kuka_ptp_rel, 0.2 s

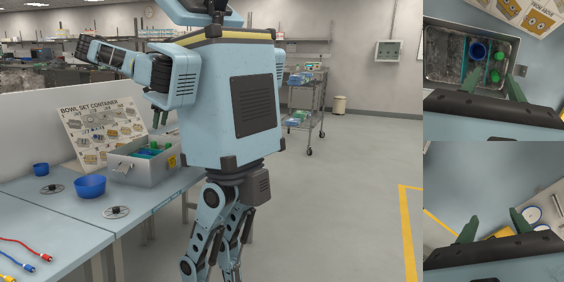R joints 105 46 -109 110 88 -74 -17, 422 -216 152, 1 0 -100, 99 -16 0, 69. L joints 115 19 -110 135 78 -80 137, 293 75 194, 24 8 -97, 35 -94 1, 55. Torso joints 507. Base. Camera -787 877 510, 66 -69 -28, -72 -69 1

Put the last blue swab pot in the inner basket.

R: PTP_REL {A1 -0.01, A2 0.06, A3 -0.01, A4 -0.02, A5 0.00, A6 0.03, A7 -0.08}
L: PTP_REL {A1 3.46, A2 8.56, A3 1.06, A4 0.63, A5 3.18, A6 -0.01, A7 -9.69}
L: GRIP(82.2)
